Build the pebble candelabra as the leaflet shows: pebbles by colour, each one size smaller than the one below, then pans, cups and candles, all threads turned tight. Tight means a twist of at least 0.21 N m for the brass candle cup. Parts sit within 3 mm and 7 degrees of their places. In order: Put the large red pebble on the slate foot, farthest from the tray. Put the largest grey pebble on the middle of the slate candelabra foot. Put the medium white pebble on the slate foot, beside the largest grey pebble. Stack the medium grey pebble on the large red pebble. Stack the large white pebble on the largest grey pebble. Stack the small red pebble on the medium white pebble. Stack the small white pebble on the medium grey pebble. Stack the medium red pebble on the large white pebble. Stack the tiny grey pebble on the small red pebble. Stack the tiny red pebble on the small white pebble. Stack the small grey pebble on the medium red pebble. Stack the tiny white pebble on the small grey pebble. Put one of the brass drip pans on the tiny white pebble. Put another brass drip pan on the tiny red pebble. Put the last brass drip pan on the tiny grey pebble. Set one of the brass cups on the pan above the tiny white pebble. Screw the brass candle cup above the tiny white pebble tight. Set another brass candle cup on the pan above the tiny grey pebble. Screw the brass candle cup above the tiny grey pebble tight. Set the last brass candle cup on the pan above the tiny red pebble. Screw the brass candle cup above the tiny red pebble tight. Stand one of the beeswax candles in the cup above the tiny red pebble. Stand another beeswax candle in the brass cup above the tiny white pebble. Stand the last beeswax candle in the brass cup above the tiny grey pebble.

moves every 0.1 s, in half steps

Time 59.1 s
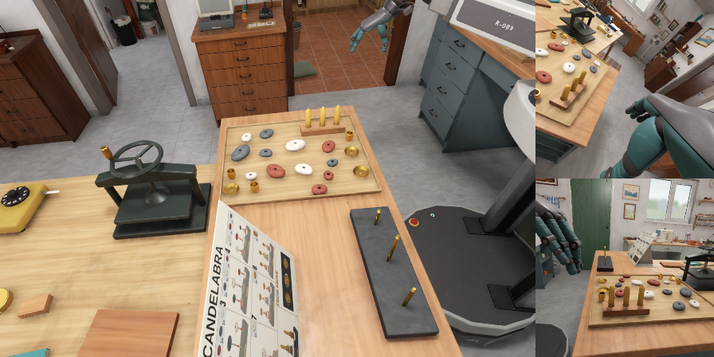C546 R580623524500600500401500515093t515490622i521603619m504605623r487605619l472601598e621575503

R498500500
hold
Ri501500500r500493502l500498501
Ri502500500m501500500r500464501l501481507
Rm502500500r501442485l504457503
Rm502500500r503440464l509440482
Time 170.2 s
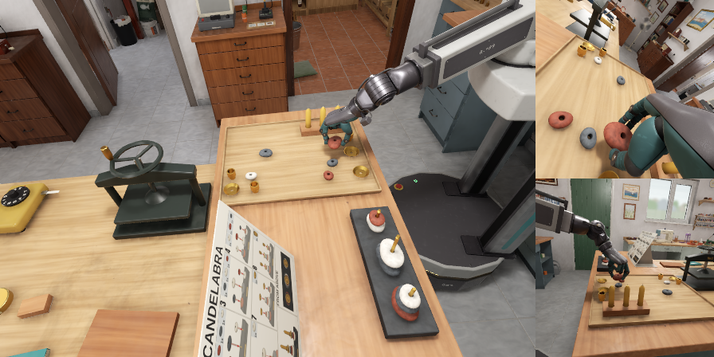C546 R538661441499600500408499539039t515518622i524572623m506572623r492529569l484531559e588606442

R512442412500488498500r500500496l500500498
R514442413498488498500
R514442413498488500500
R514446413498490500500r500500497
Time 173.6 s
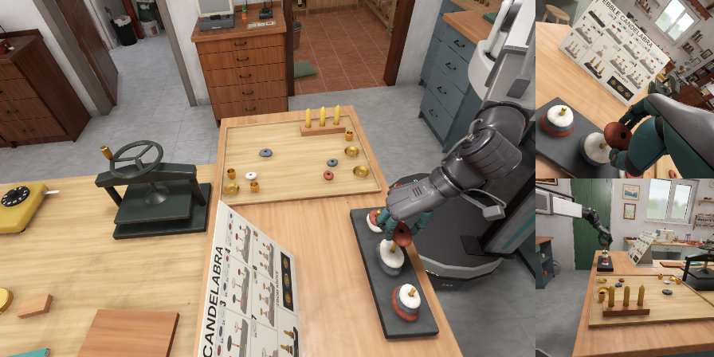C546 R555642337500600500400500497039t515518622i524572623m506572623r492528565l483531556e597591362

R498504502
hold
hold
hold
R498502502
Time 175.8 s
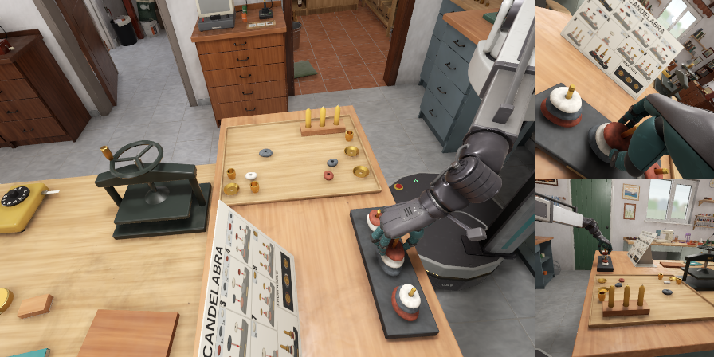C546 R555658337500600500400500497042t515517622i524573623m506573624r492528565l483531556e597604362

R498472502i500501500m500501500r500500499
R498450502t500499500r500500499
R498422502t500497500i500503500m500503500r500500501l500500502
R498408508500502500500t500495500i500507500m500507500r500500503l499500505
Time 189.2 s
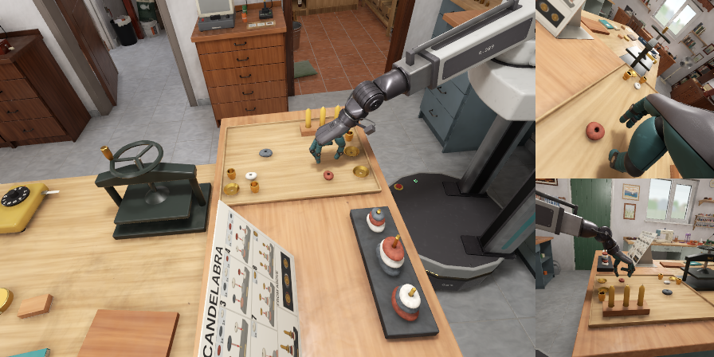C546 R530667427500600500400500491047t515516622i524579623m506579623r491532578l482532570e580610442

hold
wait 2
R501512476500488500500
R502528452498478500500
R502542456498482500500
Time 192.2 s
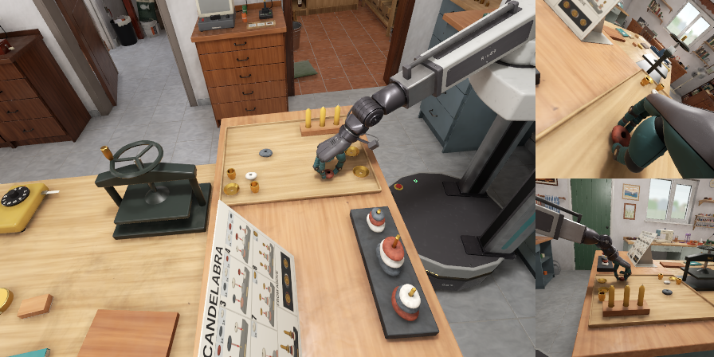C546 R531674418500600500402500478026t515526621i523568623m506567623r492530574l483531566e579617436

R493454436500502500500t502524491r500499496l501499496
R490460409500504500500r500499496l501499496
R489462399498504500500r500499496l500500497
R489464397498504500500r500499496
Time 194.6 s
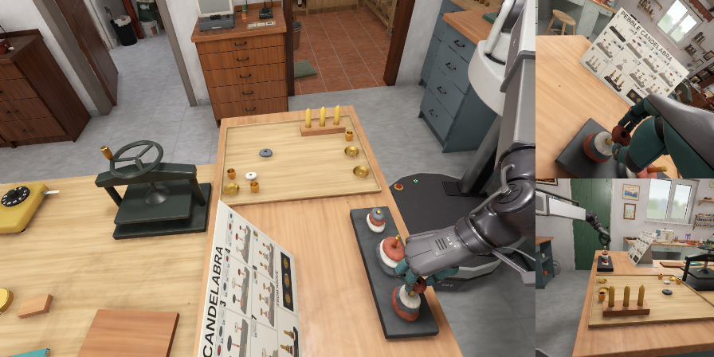C546 R557646310500600500400500497026t514526621i523568623m506567623r492529564l483531557e597594337

hold
R498500502
hold
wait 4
R498496504
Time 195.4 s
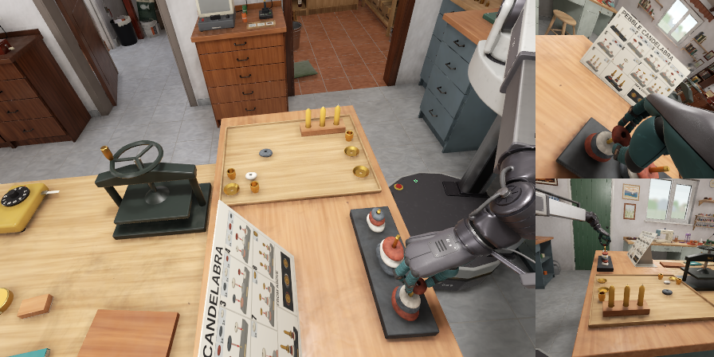C546 R557647310500600499400500496026t514526621i523568623m506567623r492529564l483531557e597594337

hold
hold
R498500502
R498506500
R498510500
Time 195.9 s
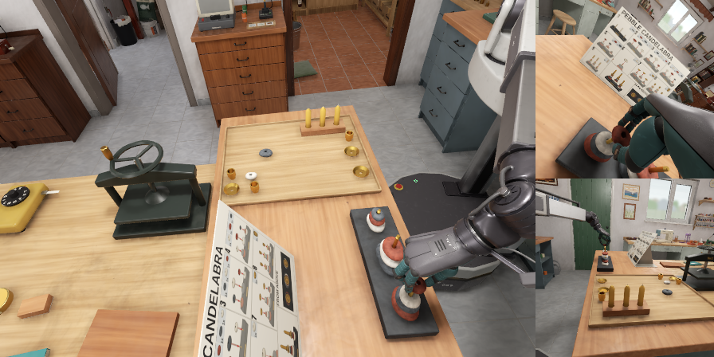C546 R557647310500600500400500496026t514526621i523568623m506567623r492529564l483531557e596595337

R498510500
R498508502
R496508504
R496506504
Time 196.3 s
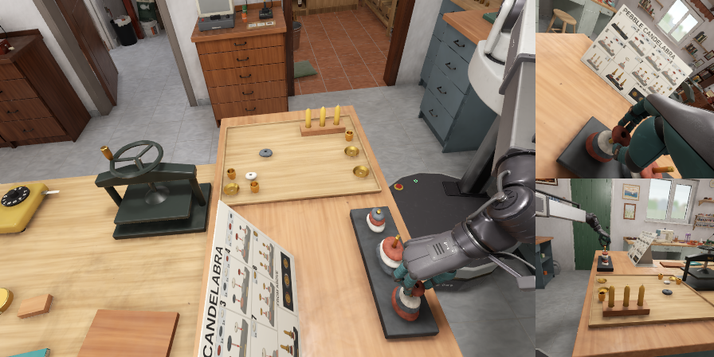C546 R556649310500600500400500496026t514526621i523568623m506567623r492529564l483531557e596597337

R498504502
R498504502
hold
hold
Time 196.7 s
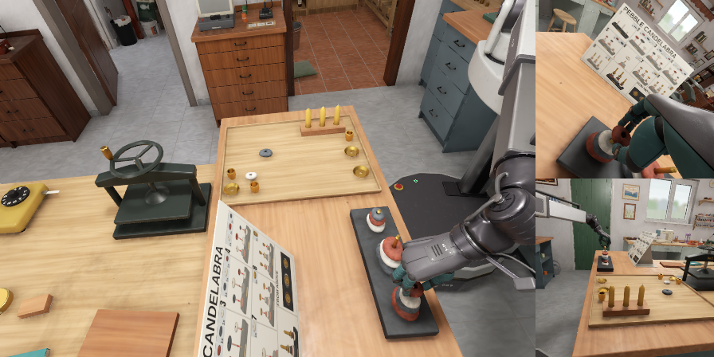C546 R556650309500600499400500496026t514526621i523568623m506567623r492529564l483531557e596597337

hold
R498502502
R498506502
hold
hold
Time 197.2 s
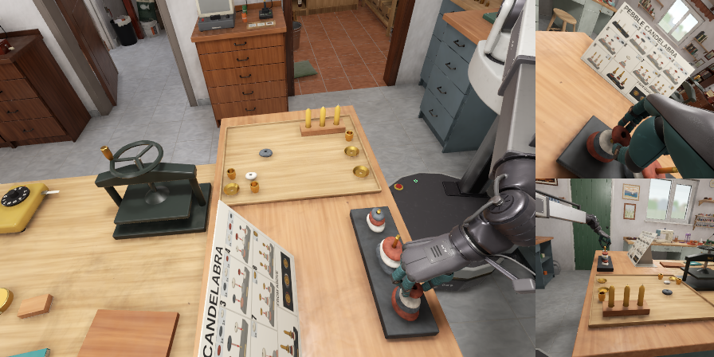C546 R556651309500600499400500496026t514526621i523568623m506567623r492529564l483531557e596598336

hold
R498504504
R498508504
hold
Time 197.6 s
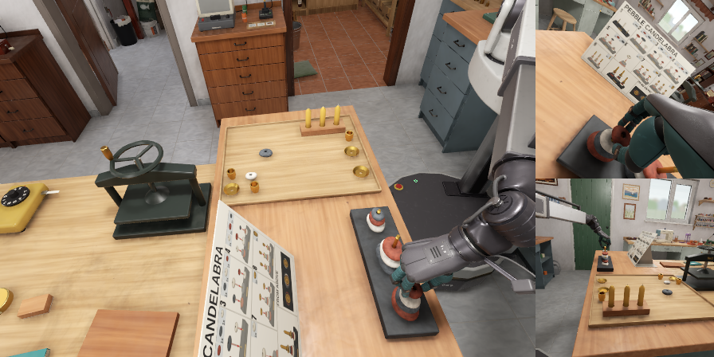C546 R556652310500600499400500496026t514526621i523567623m506567623r492529564l483531557e596599337

hold
hold
R498508502
R498518502
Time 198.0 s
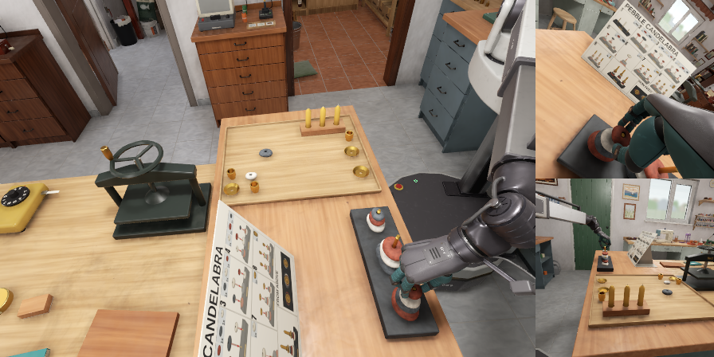C546 R556654310500600500400500496026t514526621i523567623m506567623r492529564l483531557e596600337

R498518502
R498512502
hold
hold
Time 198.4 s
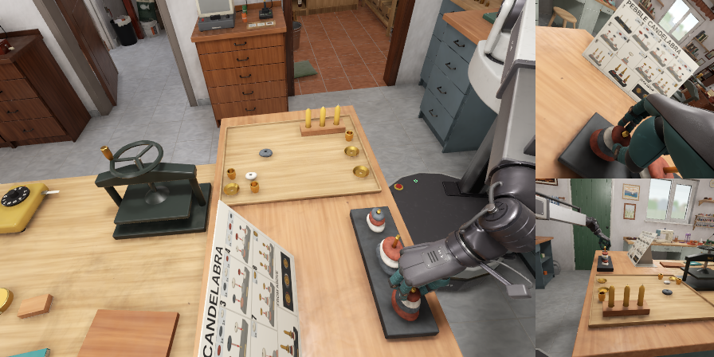C546 R556656309500600499400500496026t514526621i523567623m506567623r492529564l483531557e596602336

hold
Rt501512497i499493499m500493498r500500499
Rt500499500i500499500m500499500r500500501l501500500
R498496502i500501500m500501500r499500500l499500500
R500492502r500500499l499500500
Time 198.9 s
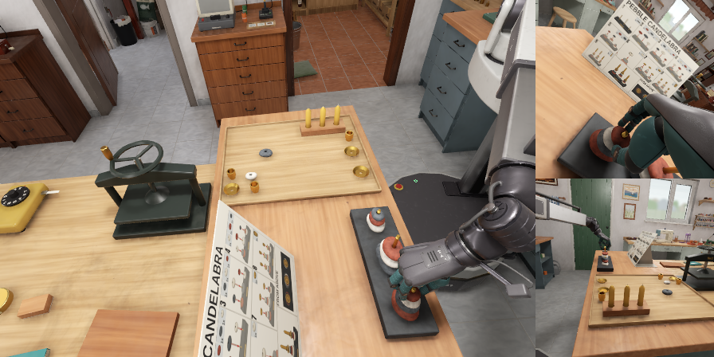C546 R556656310500600500400500496030t514523622i524569623m506568623r492528565l482531556e596602336

R500472502t500501500i500501500m500501500r500500499l501500500
R498450506t500500499i500501500m500501500l501500500
R487434519500506500500t500496500i500505500m500506500r500500501l501500501
R474436539500512500500t500492500i500509500m500509500r500501506l500499505
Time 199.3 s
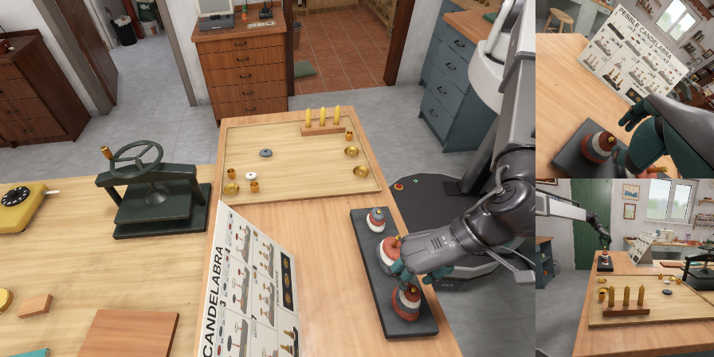C546 R555645312500600499400500499036t514522622i524572623m506572623r492528565l483531557e595595338

R455464562500518500500t500490500i500511500m500511500l500500509
R442498581500524500500t501491500i500510500m500509500l500500506
R438514589500526500500i500506500r499502507l500502508
R436518591502526500500r499502507
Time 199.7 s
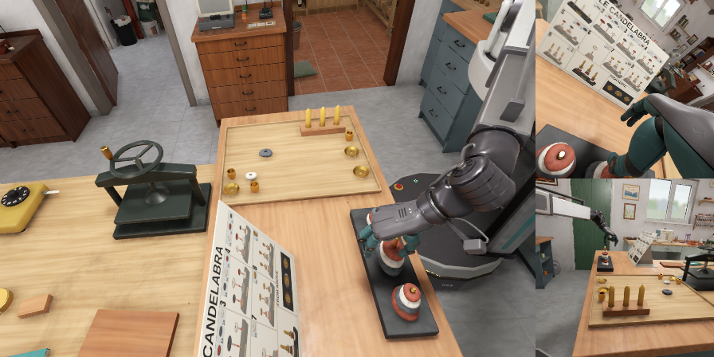C546 R543644329500600499401500516056t515512622i524583623m506583623r492530574l482531566e587592348

R438518589502526500500r500500504
R438518591500528500500r500500502l500501502
R438516593500528500500r500500501l500501502
R438516593502528500500
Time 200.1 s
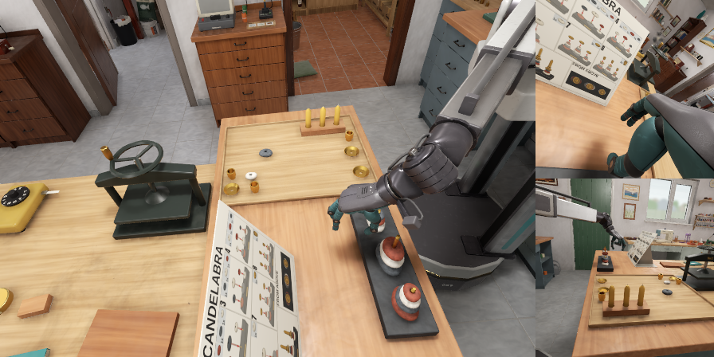C546 R530648348500600499407500536057t515511622i524584623m506583623r491531578l482532569e575595359

R440516593502526500500l500500502
R444518594500526500500
R446518596500528500500
R447518598502528500500
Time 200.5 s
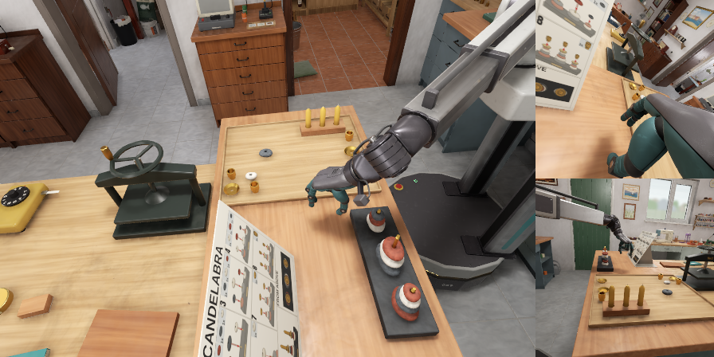C546 R518652368500600499416501554057t515511622i524584623m506583623r491531578l482532571e563598372

R449518598502526500500
R451516598500526500500
R453516600500526502500
R455516602502528502500
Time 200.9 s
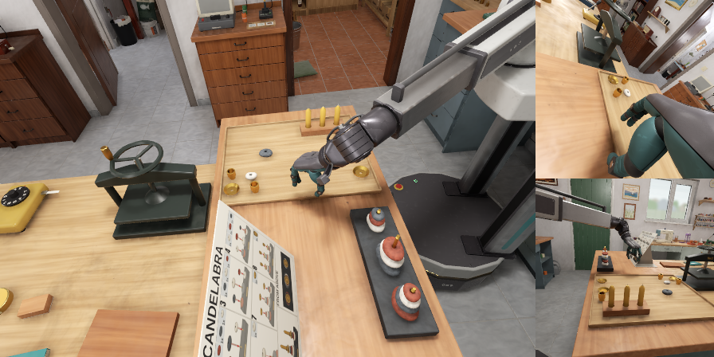C546 R509655386500600499426500567057t515511622i524584623m506583623r491531578l482532571e552602385

R459516602502528500500
R461518602500526500500
R463518604500526500500
R465516603502526500500
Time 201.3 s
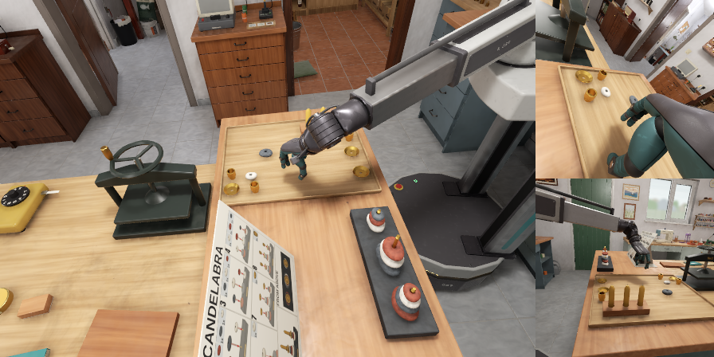C546 R500659410500600499443500582057t515511622i524584623m506583623r491531578l482532571e542605400

R467516605502526500500
R467516605500526500500
R467516605500526500500
R469518605502526500500
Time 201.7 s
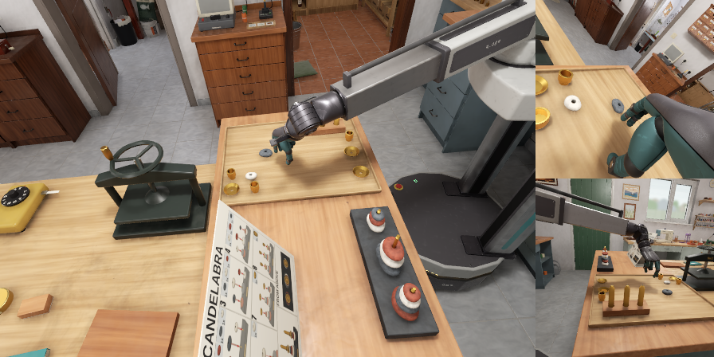C546 R493663432500600499459501591057t515511622i524584623m506583623r491531578l482532571e532608416

R471518603502526500500
R472514595500524500500
R477510575500518500500
R484508553502514500500
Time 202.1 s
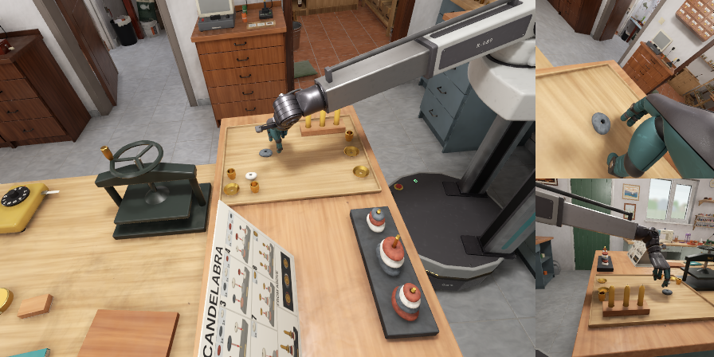C546 R488666450500600499474501597057t515511622i524584623m506583623r491531578l482532571e523611431

R491504532502508500500
R495502520500504500500
R498500508
hold
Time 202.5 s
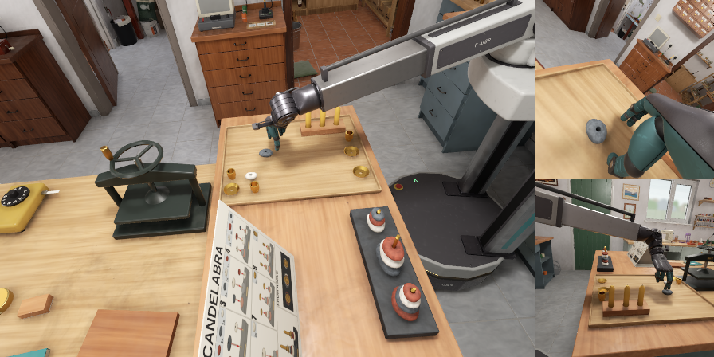C546 R487667453500600500477500597057t515511622i524584623m506583623r491531578l482532571e520612434

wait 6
R502500500
hold
R500500502
hold
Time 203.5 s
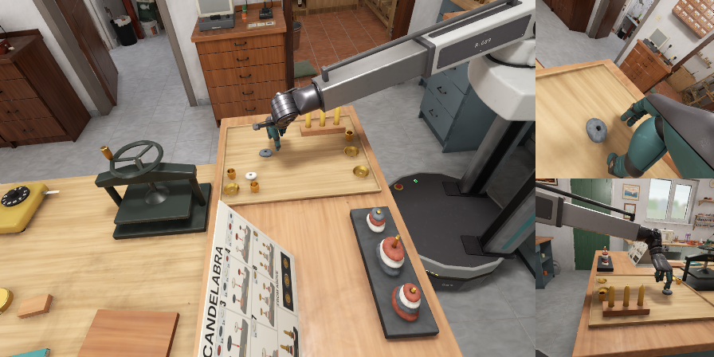C546 R487667453500600500477500597057t515511622i524584623m506583623r491531578l482532571e521612434

R496502502
R474514497
R454528494
R458542496
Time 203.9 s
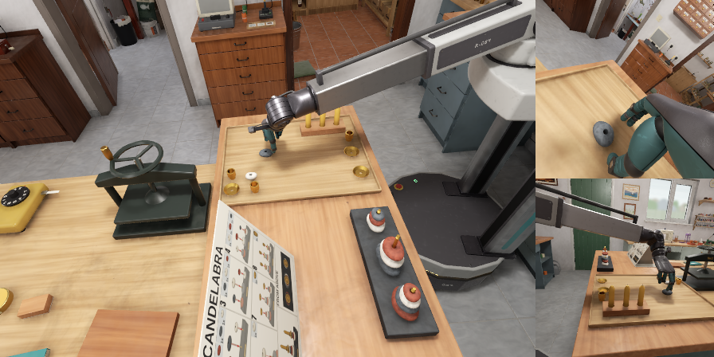C546 R483669452500600500477500597057t515511622i524584623m506583623r491531578l482532571e515615433

R474548499
R490538500
R498522502
R500510502
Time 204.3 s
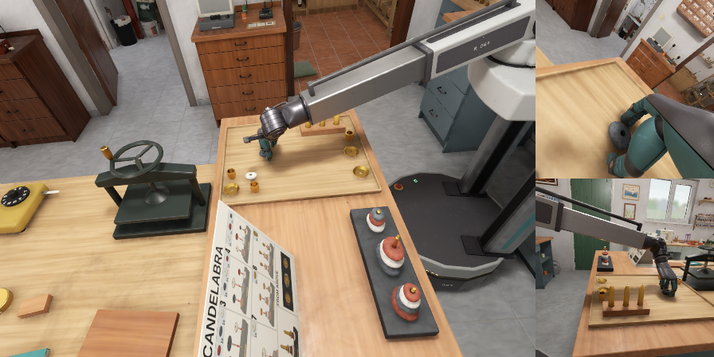C546 R479677452500600500477500597057t515511622i524584623m506583623r491531578l482532571e512622432

hold
hold
Rm501501500
hold
Rt500501501
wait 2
R500502502t500501500i500499500m500498500
Rt500504500i500496500m500495500
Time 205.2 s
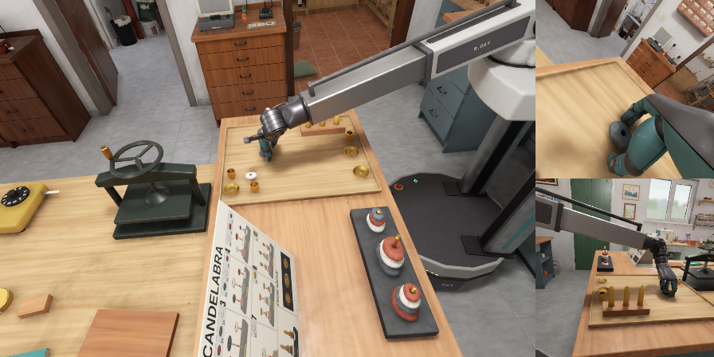C546 R479678452500600500477500597056t515512622i524583623m507583623r491531578l482532571e512622432

Rt500508500i500492500m500491500
Rt500511500i500490500m500490500
Ri500489500m500489500
Rt500508500i500489500m500489500
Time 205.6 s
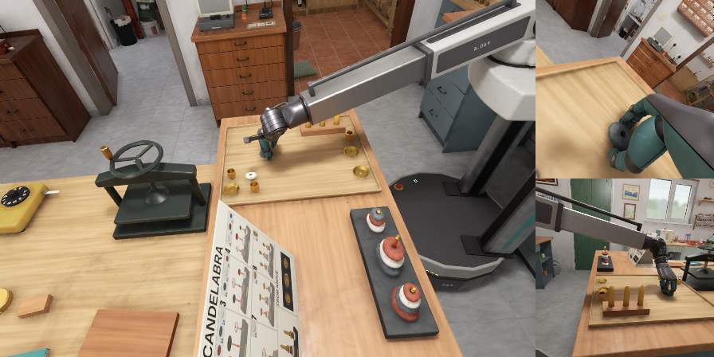C546 R479678452500600499477501597039t515519623i524573623m507572623r491531578l482532571e512622432

Rt500502500i500496500m500494500
Rt500505498i499496499m499497498r500500498l501500499
Rt501516495i499492498m499493497r500499496l501499497
Rt502524492i498488497m499489495l502499496
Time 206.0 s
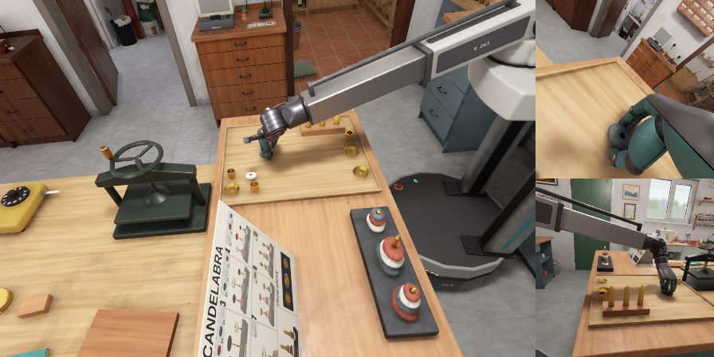C546 R479678452500600500477500597036t515518622i524570623m506569623r491531577l482532569e512622432

R500498502r500499496l502499496
R502478500500498500500t503526492i498484497m500486495r500499496l502500496
R506456492500496500500m500486496r500499496l501499496
R524448467500486500500r500499496l501499496
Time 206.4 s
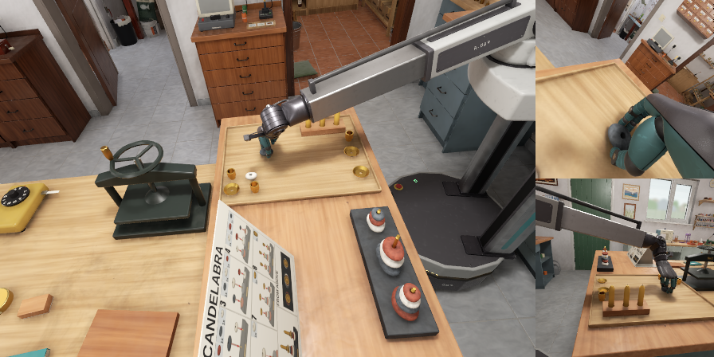C546 R479673451500600500476500597034t515520622i524569623m507568623r492530573l483531564e513618432

R543450438500474500500r500499496l501499496
R554456422500466500500r500499496
R556460418500466500500r500499496
R556460418500466500500r500499496l500501499
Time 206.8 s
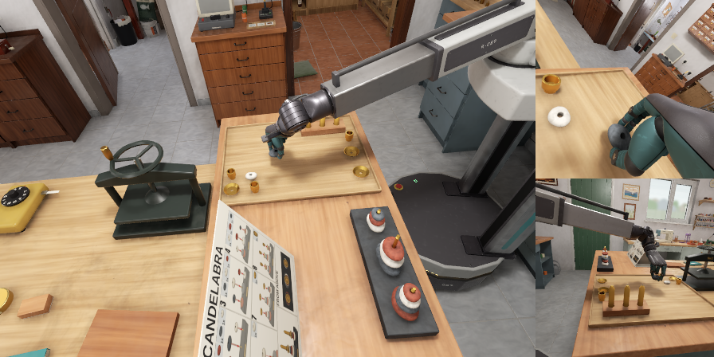C546 R490664436500600500455500589034t515519622i524569623m507568623r492528569l484529559e528610421

R556460418500464500500
R556462418500464500500
R556462418498466500500r500500497l500501499
R556462416498466500500
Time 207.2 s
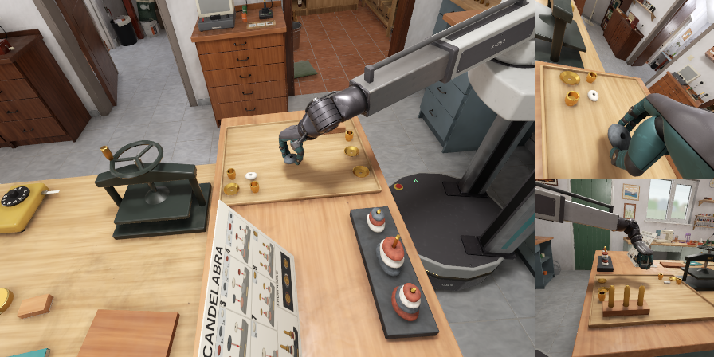C546 R500657420499600501436499577034t515519622i524568623m507568623r492528567l483530558e545602410

R556466416498464500500
R556470416500464498500
R556470416500464498500
R558472415498464500500
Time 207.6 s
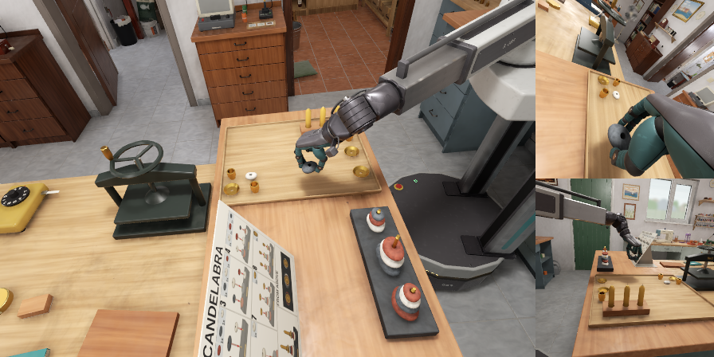C546 R514649399500600501416499555034t515519622i524568623m507568623r492528565l483531557e560596401

R558476415498464500500
R558478415498464498500
R556480414498464498500
R558482415498464500500
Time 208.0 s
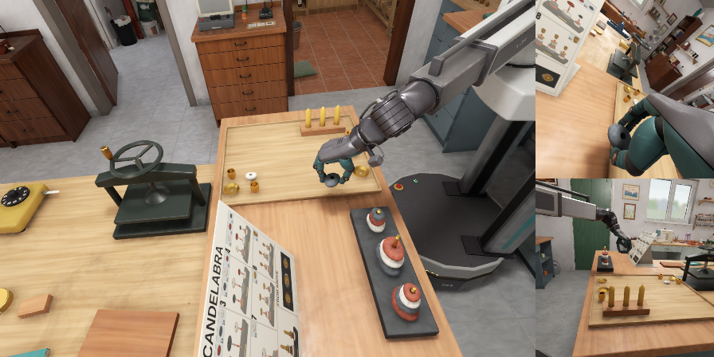C546 R527644381500600501405500531034t515519622i524568623m507568623r492528565l483531557e573592391

R558486413498462500500
R558488413500462498500
R558488413500462498500
R558490413498462500500
